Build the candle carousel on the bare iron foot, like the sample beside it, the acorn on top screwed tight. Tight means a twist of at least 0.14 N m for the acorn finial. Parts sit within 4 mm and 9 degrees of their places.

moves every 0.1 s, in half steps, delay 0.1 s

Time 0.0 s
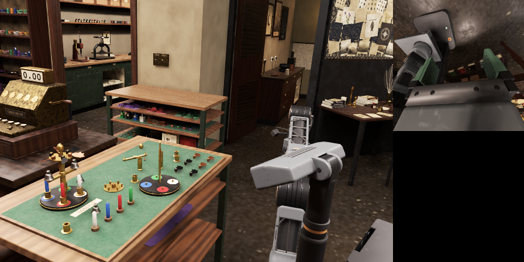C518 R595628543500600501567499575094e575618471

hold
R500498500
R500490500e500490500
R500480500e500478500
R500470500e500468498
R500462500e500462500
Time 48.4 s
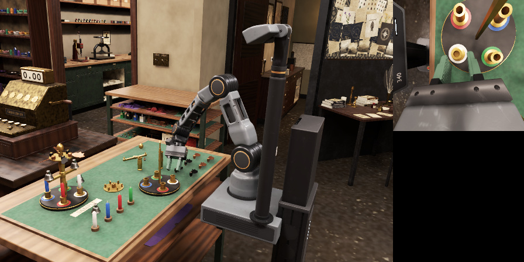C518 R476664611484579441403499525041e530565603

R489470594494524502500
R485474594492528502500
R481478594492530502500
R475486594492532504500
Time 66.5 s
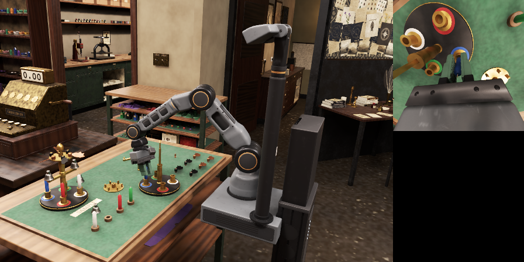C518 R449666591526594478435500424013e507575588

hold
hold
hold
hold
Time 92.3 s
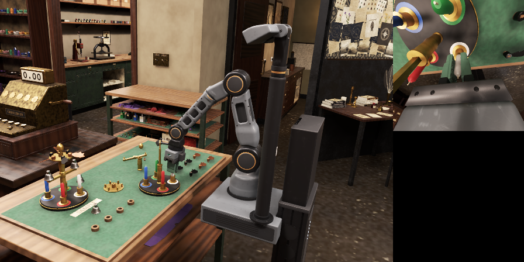C518 R476666603487599504543502590013e540558584

hold
hold
hold
hold
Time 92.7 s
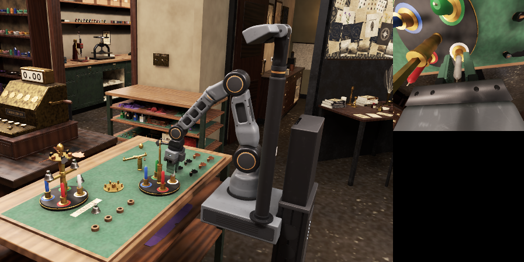C518 R476666604487599504543502590023e540558584

hold
hold
R502486500
R506470500
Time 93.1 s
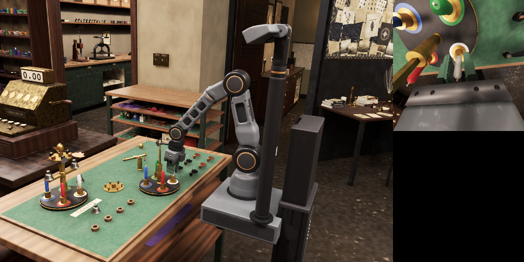C518 R476665604486599505543502590023e541557583

R508450498
R508436500500504500500
R506438516496518494500
R502450536492534486516
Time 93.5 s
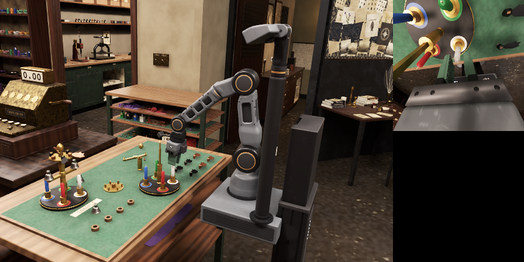C518 R478653604488599504548502588023e550556581

R492470554486554480500
R484486566480568476500
R476500570474574478500
R470506570472574480500
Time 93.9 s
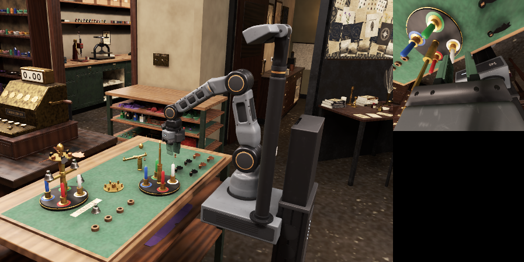C518 R475648618503600491583503556036e539558588

R464510568470574484500
R458514566470574490500
R452516566468574496500
R444518566468574500500
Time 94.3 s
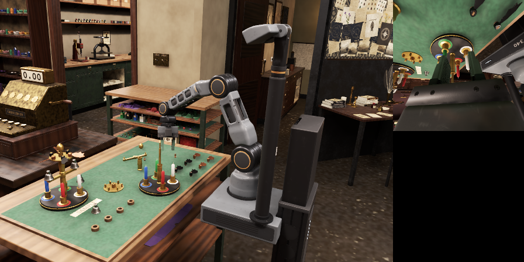C518 R466651633499594465600502502039e526567603

R438522566468574504500
R432526568468574510500
R424530570470574514500
R418534573474572518500
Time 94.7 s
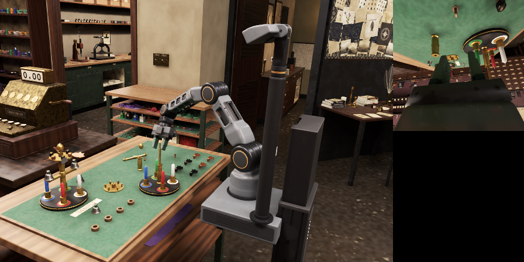C518 R451656648470582452586501448039e519578618

R416536575478568520500
R418538575482564522500
R418542575486558522500
R424544572490550520500
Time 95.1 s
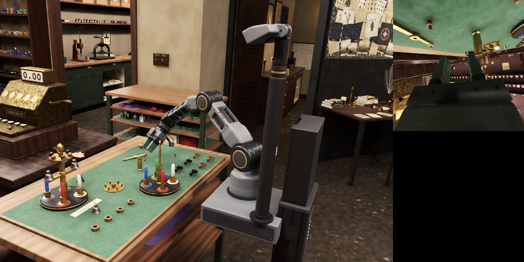C518 R434665664437568462552500415039e514591627

R438544566494536514500
R454538556498524510500
R470528542500514506500
R482520528502506504500
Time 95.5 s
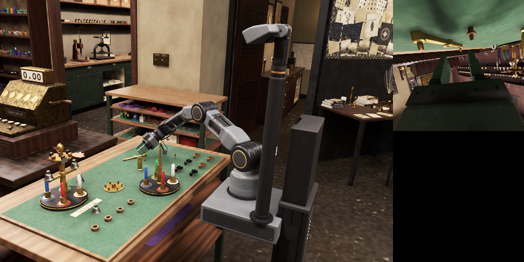C518 R423673677426561473534499406039e510605633

R492510514
hold
hold
hold
R494504498
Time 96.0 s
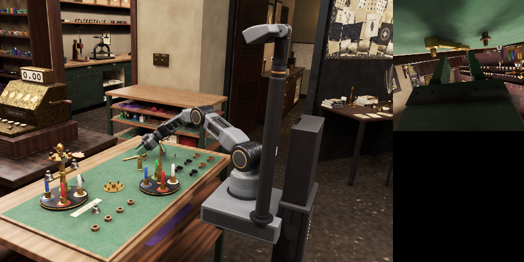C518 R423674679425561474534501406039e509607634

R490508496
R484514494
R480516492
R482516492
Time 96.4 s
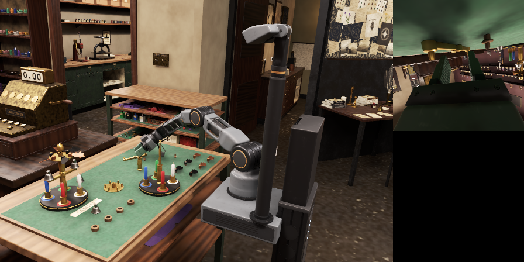C518 R420676678425561474534501406039e508610634

R486512494500500500461
R490508496
hold
R498502500
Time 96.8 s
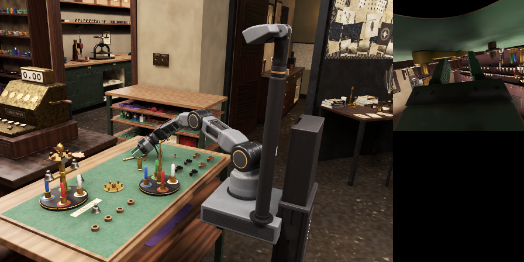C518 R417678677425561474534501406039e506612633

hold
hold
hold
hold
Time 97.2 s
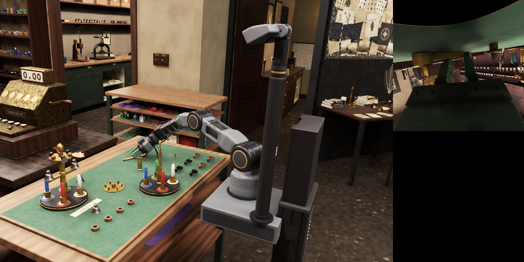C518 R417678677425561474534501406023e506613633

hold
R500490498
R502478494
R508462482500498500500
R518452466500496500500
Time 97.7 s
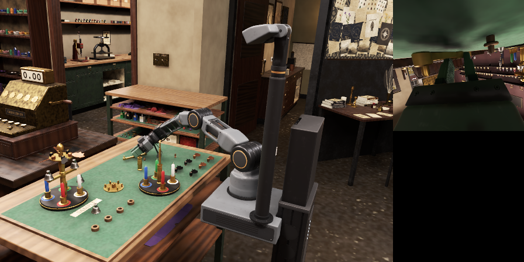C518 R418674675425561473534501406023e507608632

R526442450500492500500
R534432436500490500500
R538430430500488500500
R538430426500488500500
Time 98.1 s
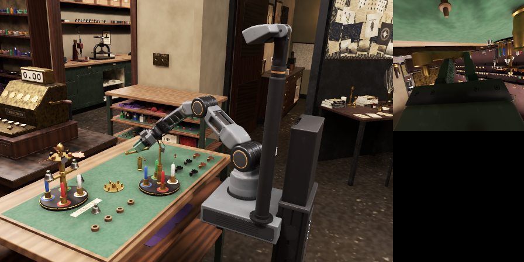C518 R424661662427561469540501408023e512590624

R538432426500488500500
R538434426500486500500
R540434426500486500500
R540436424498486500500
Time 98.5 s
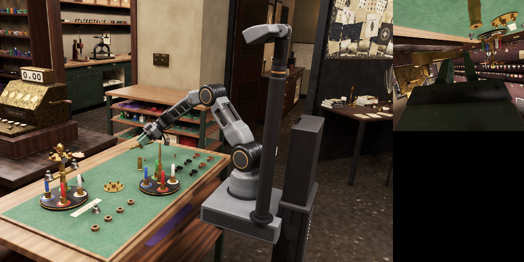C518 R433647646430561463548502412023e521575614

R541438422498486500500
R541440422500486500500
R541442422500486500500
R543444420500486500500
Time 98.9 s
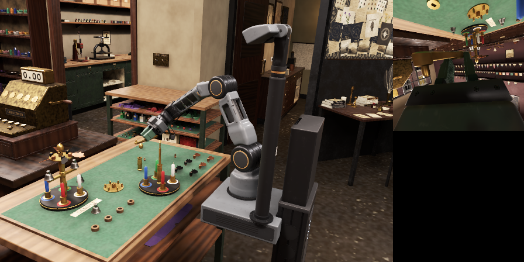C518 R442634629434561456556502417023e531564602

R545446418500486500500
R545450416500484500500
R547456414500484500500
R547462416498486500500
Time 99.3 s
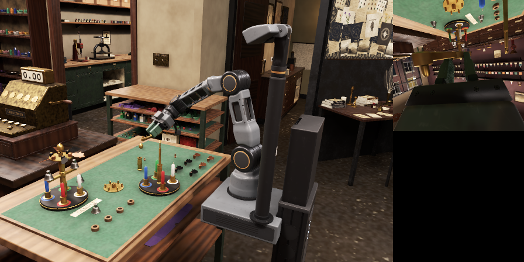C518 R451624611439561450565502424023e543558589

R544474424498488500500
R536486434500490500500
R526496452
R518502468
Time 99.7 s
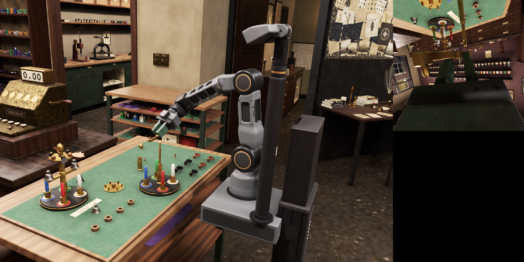C518 R459620597442561446569502428023e553556581

R510502486
R502500496500498500500
hold
hold
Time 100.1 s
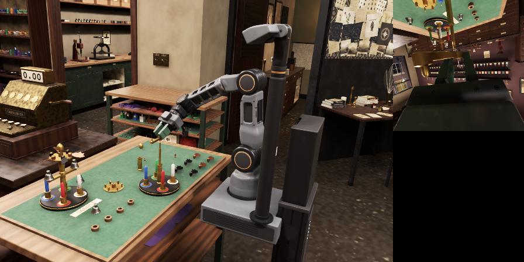C518 R460621595442561445570502429023e554556581

hold
R500500502
R500502502
R500504502
R500506500
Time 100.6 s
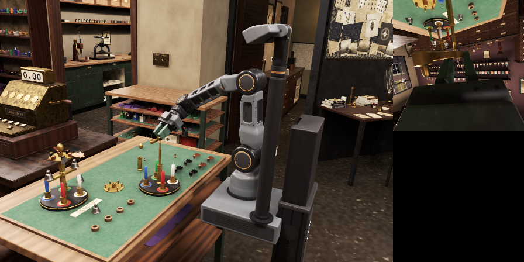C518 R460621595442561445570502429023e554556581

R500508500
R500510500
R502510500500502500500
R502510500
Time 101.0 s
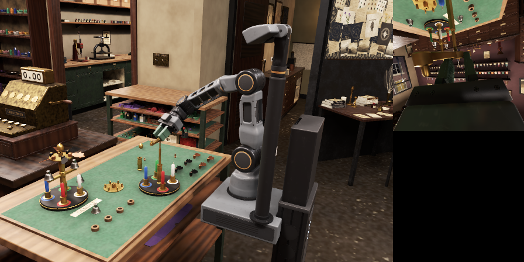C518 R460623595442561446569502428023e553556581

R500510500
R500512500
R502512500
R502510500
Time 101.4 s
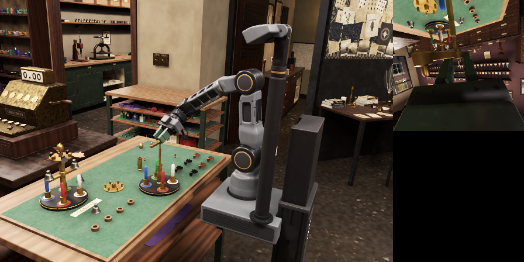C518 R460626595442561446569502428023e552556582

R502510500
R502510500
R502512500
R502512500
